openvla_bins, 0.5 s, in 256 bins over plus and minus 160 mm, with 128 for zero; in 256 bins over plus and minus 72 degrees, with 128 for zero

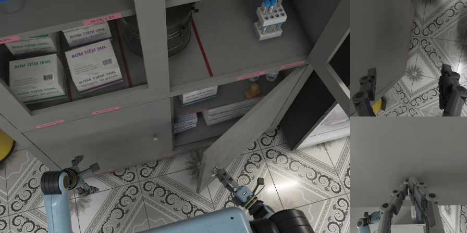R 183 225 1456, -68 -67 30, 2 40 92, 2. L -313 207 1302, 19 5 98, 36 93 -11, 104. Camera 1787, -1 -40 -91

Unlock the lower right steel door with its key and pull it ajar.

129 128 128 129 128 128 37 128 128 128 128 128 128 255
